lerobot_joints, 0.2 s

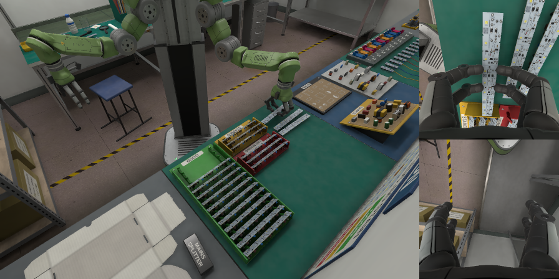R joints 55 -33 74 72 118 150 16, 278 -474 153, 0 0 -100, 67 74 0, 126, tips 18 -74 147, 18 74 147, -18 74 147, -18 -74 147. L joints 46 -14 38 77 136 126 -49, 340 462 29, 0 0 -100, 76 65 0, 18, tips 18 18 130, 18 -16 130, -18 -17 130, -18 17 130. Torso joints 758. Base. Camera 1126 112 736, -67 1 -74, 6 100 -4
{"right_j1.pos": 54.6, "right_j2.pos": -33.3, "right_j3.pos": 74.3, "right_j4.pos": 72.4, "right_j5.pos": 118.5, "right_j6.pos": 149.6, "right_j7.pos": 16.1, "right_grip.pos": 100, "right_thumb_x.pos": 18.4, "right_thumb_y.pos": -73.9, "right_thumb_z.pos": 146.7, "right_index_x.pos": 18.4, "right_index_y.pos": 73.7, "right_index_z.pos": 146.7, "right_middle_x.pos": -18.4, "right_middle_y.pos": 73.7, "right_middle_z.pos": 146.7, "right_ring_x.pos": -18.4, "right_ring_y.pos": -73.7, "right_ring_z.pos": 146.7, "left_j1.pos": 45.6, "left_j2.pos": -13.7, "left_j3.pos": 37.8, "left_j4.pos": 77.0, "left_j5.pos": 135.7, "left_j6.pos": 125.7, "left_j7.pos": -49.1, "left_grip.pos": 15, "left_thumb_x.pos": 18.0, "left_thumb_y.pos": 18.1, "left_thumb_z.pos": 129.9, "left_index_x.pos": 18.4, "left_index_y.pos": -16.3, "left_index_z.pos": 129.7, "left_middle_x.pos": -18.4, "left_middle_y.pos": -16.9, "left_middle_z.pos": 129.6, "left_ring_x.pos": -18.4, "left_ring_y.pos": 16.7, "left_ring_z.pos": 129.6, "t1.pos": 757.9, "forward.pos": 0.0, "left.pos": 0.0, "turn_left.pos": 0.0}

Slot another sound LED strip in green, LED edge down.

{"right_j1.pos": 54.7, "right_j2.pos": -33.2, "right_j3.pos": 74.3, "right_j4.pos": 72.3, "right_j5.pos": 118.5, "right_j6.pos": 149.6, "right_j7.pos": 16.1, "right_grip.pos": 100, "right_thumb_x.pos": 18.4, "right_thumb_y.pos": -73.8, "right_thumb_z.pos": 146.7, "right_index_x.pos": 18.4, "right_index_y.pos": 73.6, "right_index_z.pos": 146.7, "right_middle_x.pos": -18.4, "right_middle_y.pos": 73.6, "right_middle_z.pos": 146.7, "right_ring_x.pos": -18.4, "right_ring_y.pos": -73.6, "right_ring_z.pos": 146.7, "left_j1.pos": 42.5, "left_j2.pos": -17.1, "left_j3.pos": 42.8, "left_j4.pos": 81.2, "left_j5.pos": 132.2, "left_j6.pos": 131.9, "left_j7.pos": -50.1, "left_grip.pos": 3, "left_thumb_x.pos": 18.0, "left_thumb_y.pos": 16.4, "left_thumb_z.pos": 129.1, "left_index_x.pos": 18.4, "left_index_y.pos": -13.7, "left_index_z.pos": 128.9, "left_middle_x.pos": -18.4, "left_middle_y.pos": -12.7, "left_middle_z.pos": 127.7, "left_ring_x.pos": -18.4, "left_ring_y.pos": 12.5, "left_ring_z.pos": 127.8, "t1.pos": 757.9, "forward.pos": 0.1, "left.pos": 0.1, "turn_left.pos": 0.0}
